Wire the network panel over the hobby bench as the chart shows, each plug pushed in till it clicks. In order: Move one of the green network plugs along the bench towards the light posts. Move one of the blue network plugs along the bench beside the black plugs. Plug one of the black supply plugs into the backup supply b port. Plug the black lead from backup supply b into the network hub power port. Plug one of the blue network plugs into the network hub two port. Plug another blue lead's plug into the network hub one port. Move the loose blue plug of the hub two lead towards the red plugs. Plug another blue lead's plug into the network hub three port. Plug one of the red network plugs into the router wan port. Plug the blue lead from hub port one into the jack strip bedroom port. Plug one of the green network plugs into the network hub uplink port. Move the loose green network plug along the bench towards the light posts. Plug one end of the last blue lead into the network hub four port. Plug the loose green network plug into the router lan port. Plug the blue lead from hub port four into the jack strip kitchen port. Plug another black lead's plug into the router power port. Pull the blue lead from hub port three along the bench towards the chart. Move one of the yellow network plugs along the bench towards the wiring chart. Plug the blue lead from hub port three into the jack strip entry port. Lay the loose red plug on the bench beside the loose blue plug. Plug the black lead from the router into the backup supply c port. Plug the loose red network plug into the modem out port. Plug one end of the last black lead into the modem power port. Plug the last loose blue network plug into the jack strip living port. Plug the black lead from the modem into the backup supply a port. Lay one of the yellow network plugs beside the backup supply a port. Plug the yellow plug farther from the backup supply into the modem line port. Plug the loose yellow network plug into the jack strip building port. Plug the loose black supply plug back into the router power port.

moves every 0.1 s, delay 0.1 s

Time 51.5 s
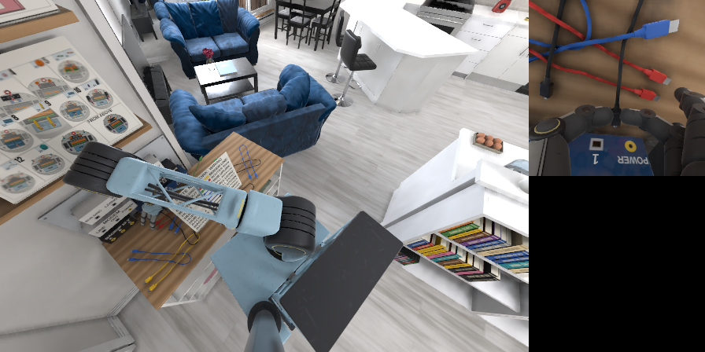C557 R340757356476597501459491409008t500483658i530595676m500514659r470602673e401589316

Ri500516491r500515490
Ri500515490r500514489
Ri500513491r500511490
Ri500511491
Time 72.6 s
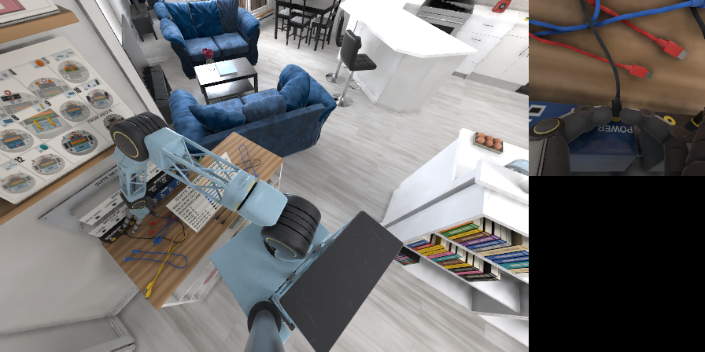C557 R325752354468594512451495413012t500480659i530626656m500515661r470625656e411591347

R505503494501501502500e491494477
R506503494501502502500r500499501e488492467
R507504493501502501500e485493457
R505502495501501501500m500500499
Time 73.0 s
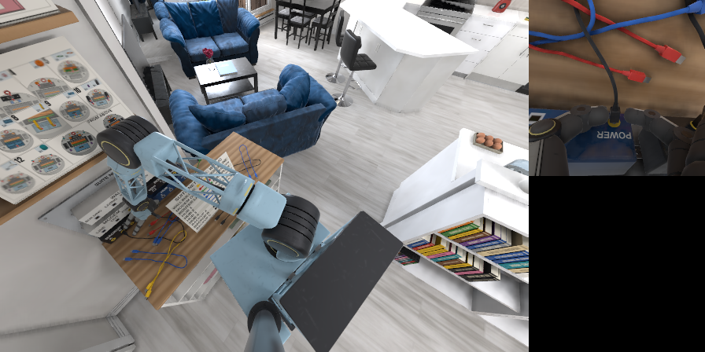C557 R327754352466593513449494414020t500477658i530625656m500520661r470626656e406588333

hold
R502499500t500501500
R501500501
hold
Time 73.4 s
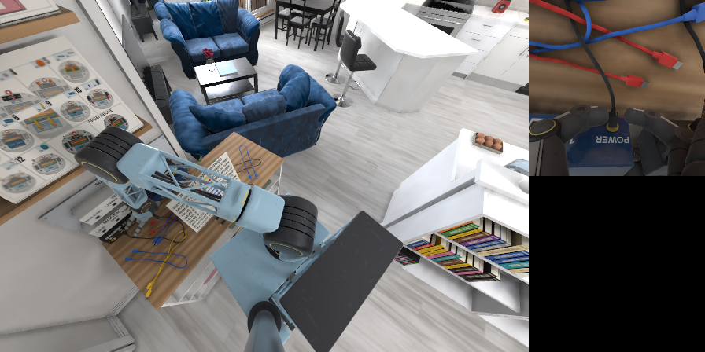C557 R328754351465593514449494414020t500477658i530625656m500520660r470625657e404588326

hold
hold
R499501502
R498502503
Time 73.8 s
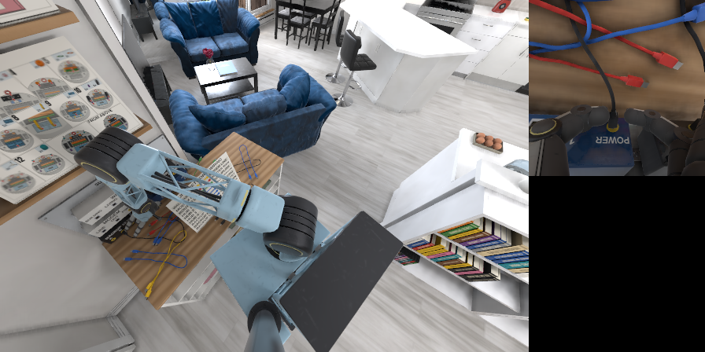C557 R328754351465593514449494414019t500478658i530625656m500520660r470625657e404588327

R499502503501500501500
R500500501
hold
hold
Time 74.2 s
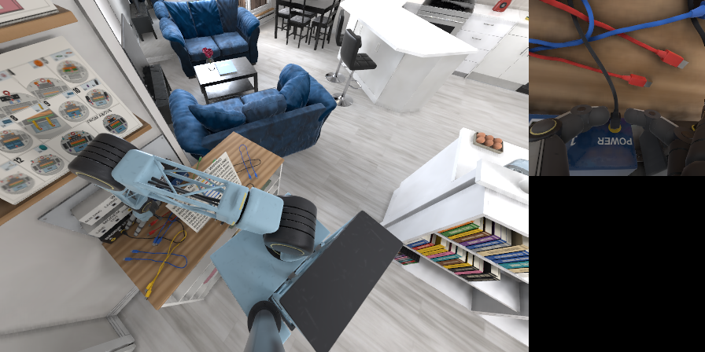C557 R327754352465592515449494414019t500477658i530625657m500520660r470625657e403588322

hold
hold
R500500498
hold
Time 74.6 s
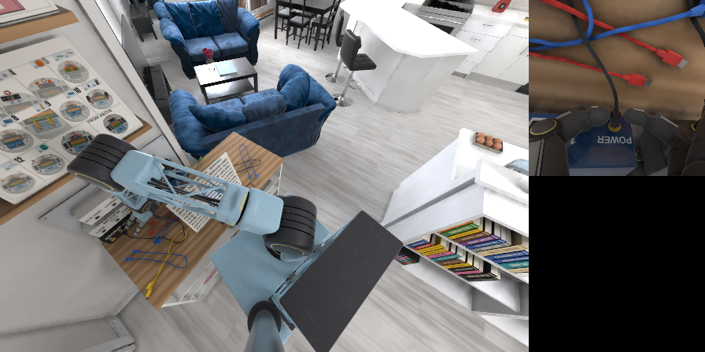C557 R327755352465592515449494414019t500477658i530625657m500520660r470625657e402589321

hold
R500500500499499499500t500501500m500499500
Rt500504500m500496500
Rt500501500m500495500
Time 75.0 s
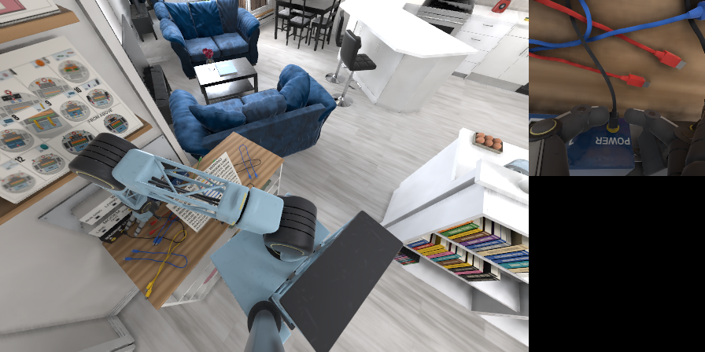C557 R328755352465593515449495414019t500478658i530625657m500520660r470625657e405589330

Rt500499500m500495500
Rm500495500
Rm500495500
Rm500495500
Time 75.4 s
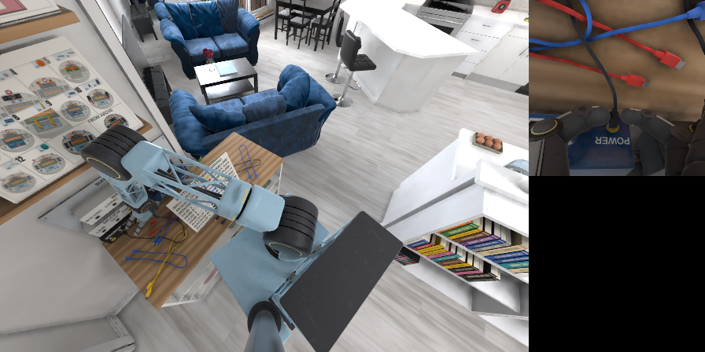C557 R327755352465593514449494414013t500478658i530625657m500514660r470625657e405589330

Rt500503499i500499501m500497498r500499501
Rt500509496i500495504m500489493r500495504
Ri500493506m500489493r500493506
Ri500493506r500493506
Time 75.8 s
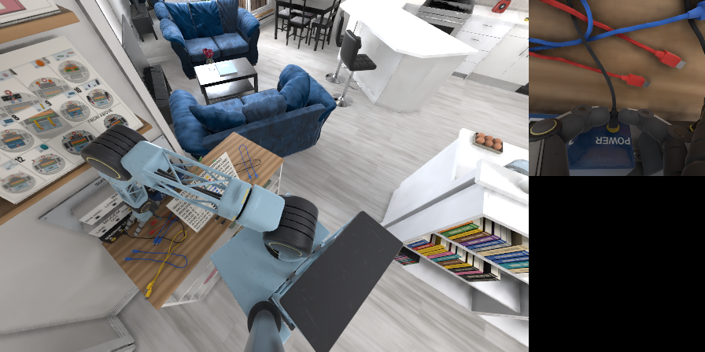C557 R327755352465593514449494414008t500480657i530622659m500511659r470622659e405589330

Rt500508496i500492506m500488494r500492506
Rt500509496i500492506m500487494r500492506
Ri500492506m500487493r500492506
Ri500492505r500492505
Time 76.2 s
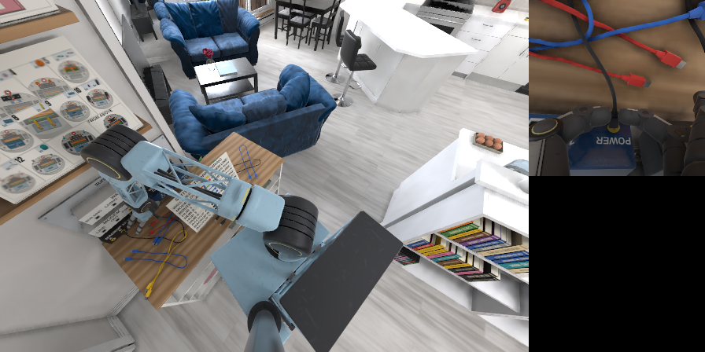C557 R327755352465593514450494414008t500480658i530613666m500511659r470613667e405589330

Ri500492505m500486493r500492505
Ri500509493r500509493
Ri500515489r500515489
Rt500509495i500515489r500515489
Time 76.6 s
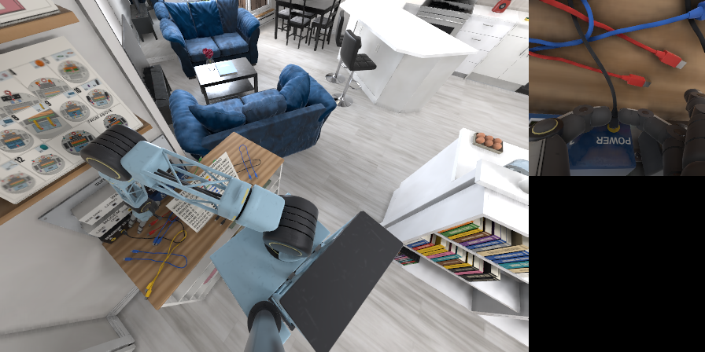C557 R327755352465593514450494414008t500480658i530611667m500511659r470611668e405589330

Ri500511491r500512490
Rr500507494
hold
hold
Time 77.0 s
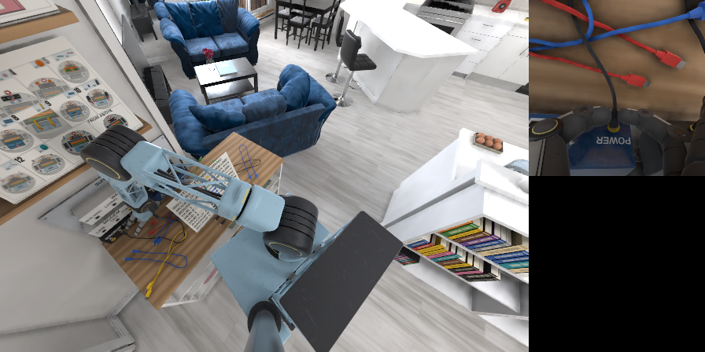C557 R327755352465593514450494414008t500480658i530625656m500511660r470626655e405589330

hold
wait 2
R499498501
R498497501
R496497502
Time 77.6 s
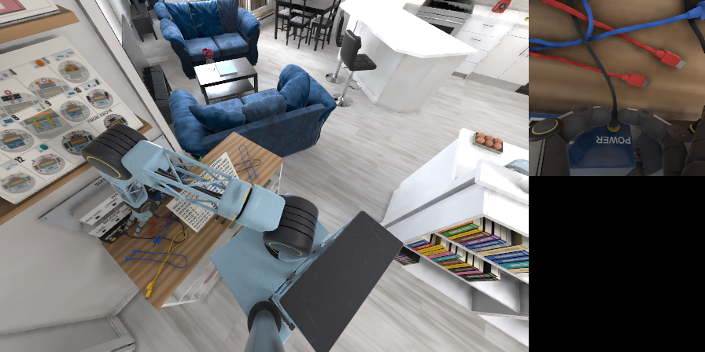C557 R327754352465593514449494414008t500480658i530626656m500511660r470627655e405588331

R495498503
R494499504
R493500504500500501500
R493500505
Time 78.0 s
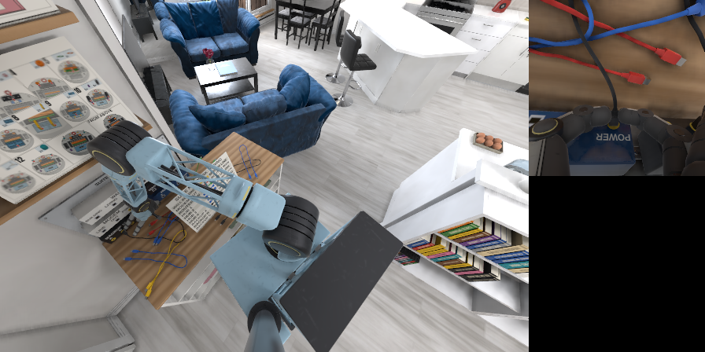C557 R326754352465593514449494414008t500480658i530626656m500512660r470627655e406589334

R493500504
hold
hold
hold
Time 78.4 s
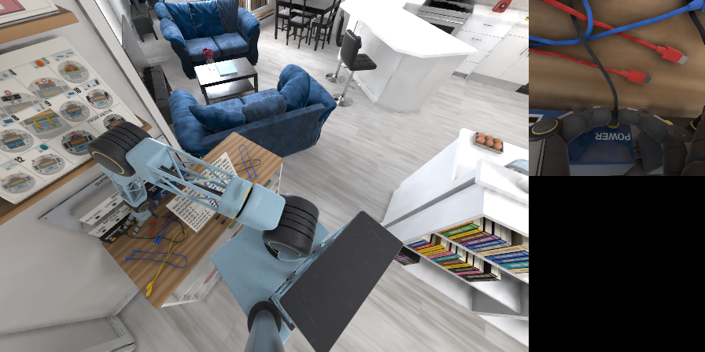C557 R325754353465593514449494414008t500480658i530626656m500512660r470627655e406589334

R498500502t500505498m500492497
R501499500499500500500t500501500m500499500
R503494499t500499500m500501500
R505489497
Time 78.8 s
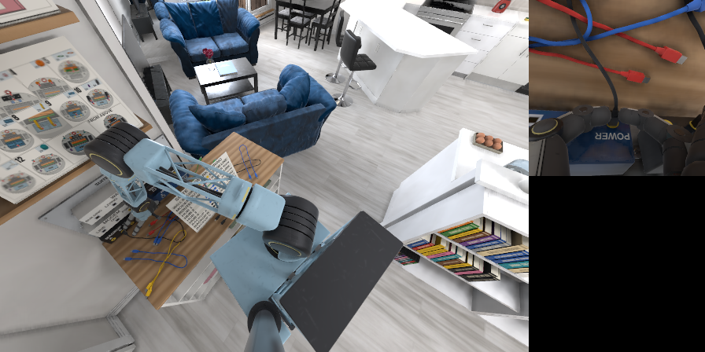C557 R326753352465593514449493414010t500480658i530626656m500513661r470627655e406588333

R511481487501497499500t500499499m500500499
R515476476501493498500t500497500m500505500
R515476470501484498500t500498500i500499500m500506500r500499501
R514480470501474499500t500499500i500499501
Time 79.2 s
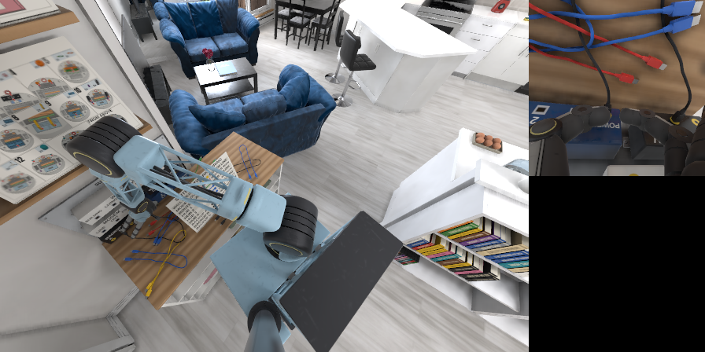C557 R330745346465593512456495410014t500478658i530626656m500515660r470626655e407580328

R510485472501468500500t500501500e505482490
R507490474501465500500r500499501e503489494
R506497478500463500500e501497500
R505502481498461500500e498505501
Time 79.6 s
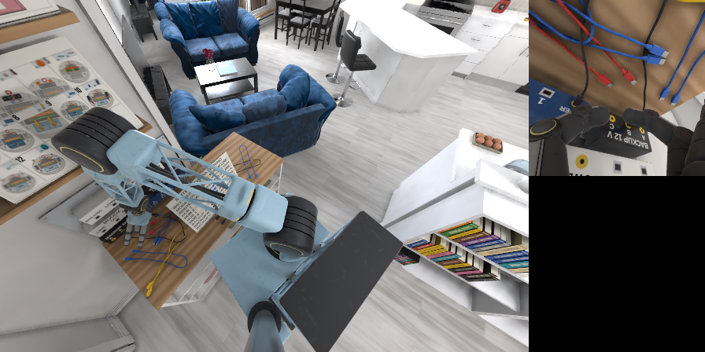C557 R334739332463593493510497401017t500479658i530625657m500519660r470625657e410571324

R505508481498460501500e495513502
R506513480498460501500e494517504
R511517483498462501500e494521509
R520521487498467500500e495522513
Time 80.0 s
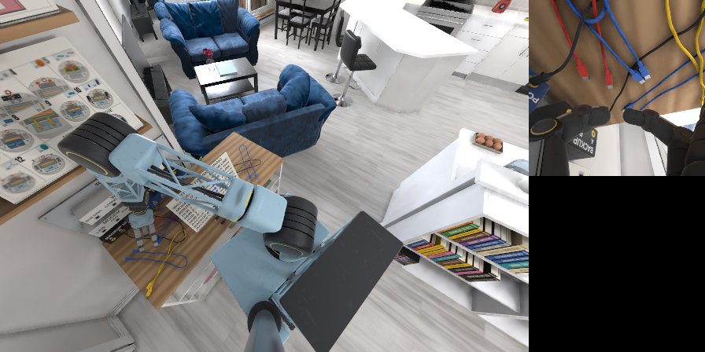C557 R337744323473592472565496424017t500479658i530625657m500519660r470625657e407578326

R525521490497475500500e498518515
R527517494498482500500
R521513497499488500500
R510510498499492500500
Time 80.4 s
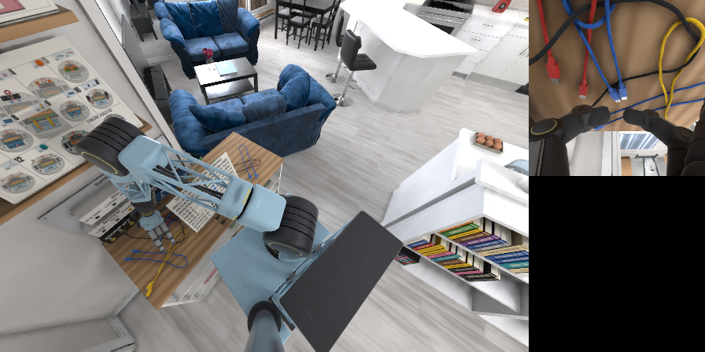C557 R347751320482591464584494445017t500479658i530625657m500519660r470625657e407583330

R503507499499495500500
hold
R500500500
hold
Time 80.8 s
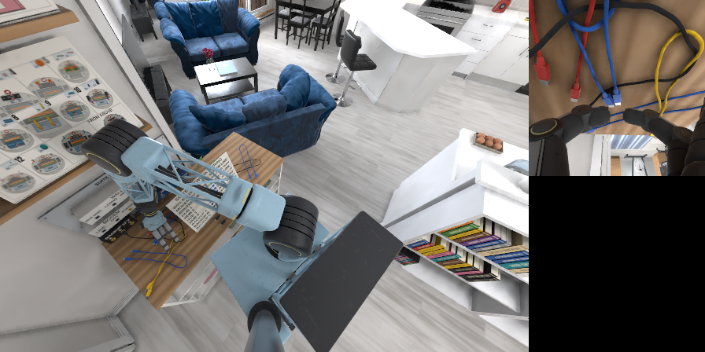C557 R349753320484591462587494451017t500479658i530625657m500519660r470625657e406586332

hold
hold
hold
R500500501
hold
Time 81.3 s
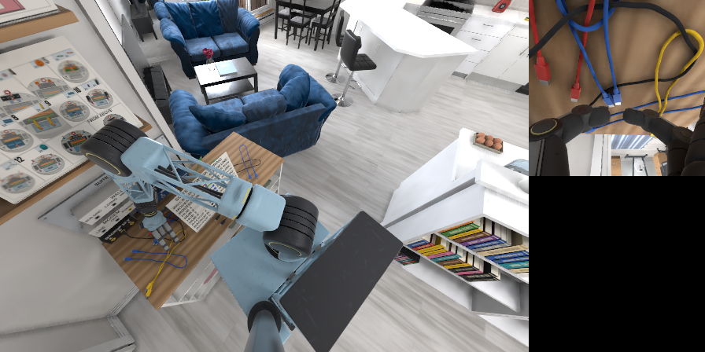C557 R348753320484591462587494451017t500479658i530625657m500519660r470625657e406586332

hold
hold
R502503503503500497500m500501500
R504507507505499493500
R504513509507499490500
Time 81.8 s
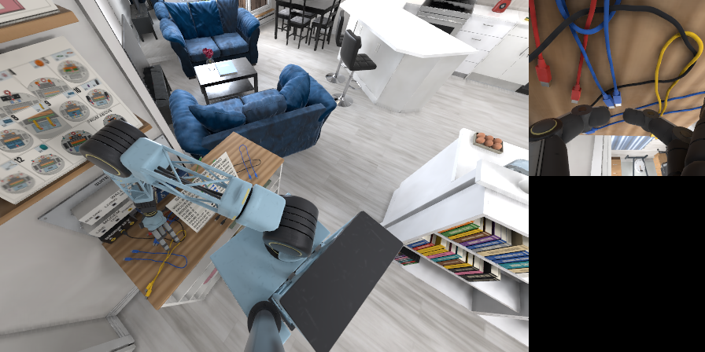C557 R349754321487592464587493450017t500479658i530625657m500519660r470625657e404587326

R504517511509499489500
R504519510508499492500
R503519506505499495500
R502515503503500497500
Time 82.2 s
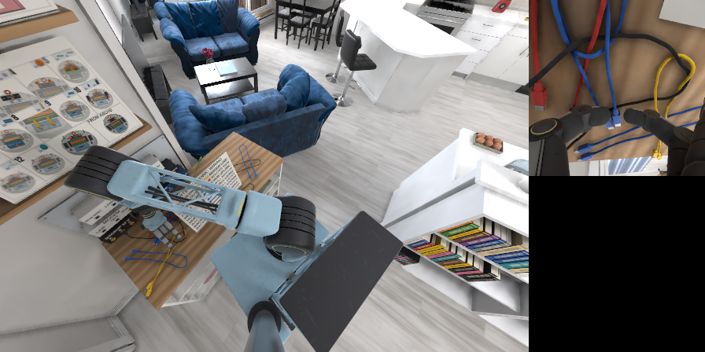C557 R351762326500596473586486451017t500479658i530625657m500519660r470625657e399595314

R500510502
hold
R501501500t500499500
R504500498500499500500
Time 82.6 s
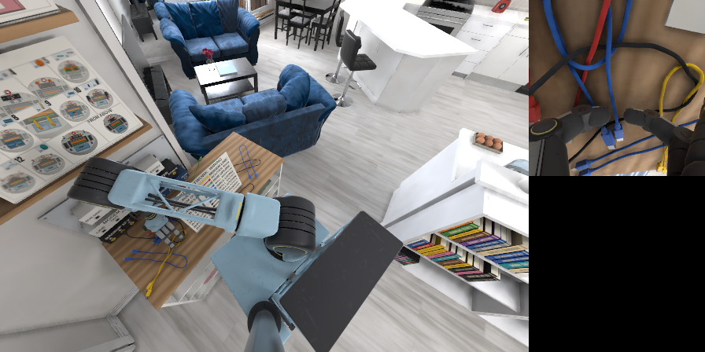C557 R351766326502597475586485450017t500479658i530625657m500520660r470625657e398598312

R509500495
R514500492500498500500
R518500491500498500500t500500501
R520500491500498500500e503490504
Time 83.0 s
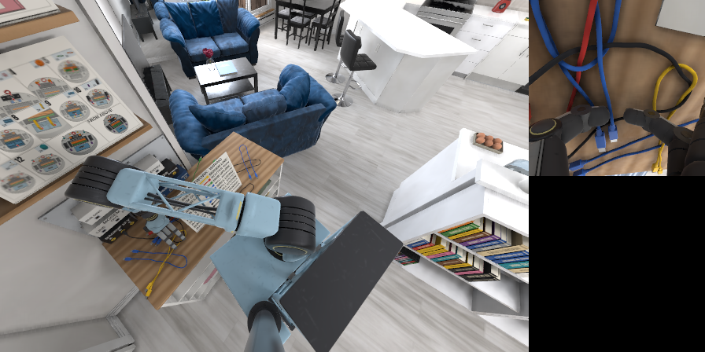C557 R356766323503597475587485452018t500478658i530625657m500520660r470625657e399595312

R519499491500498500500e503490505
R515499492500498500500
R510499495
R504496497499499499500
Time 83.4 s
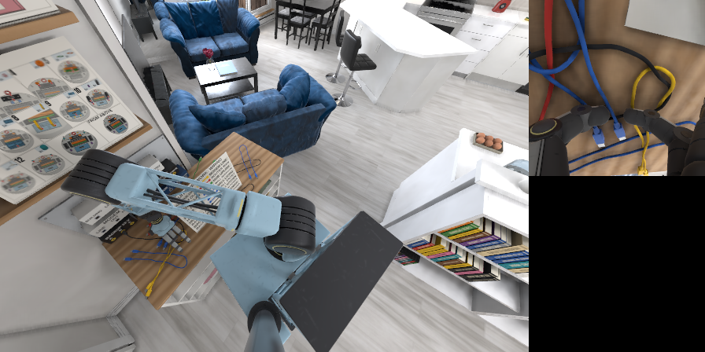C557 R363766320503597476588486454019t500477658i530625657m500519660r470625657e400592313

R498491499
R490484498t500501499
R482480497498500499500
R475481496497499499500
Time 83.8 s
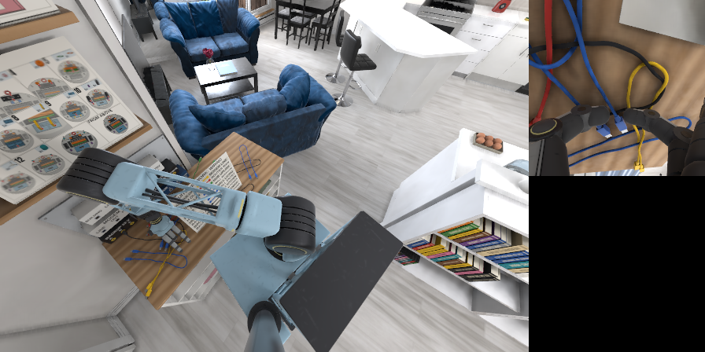C557 R360761319503597474588485455018t500478658i530625657m500519660r470625657e400589310

R471486495497499499500
R470490494497499499500
R472492495497499499500
R478494496
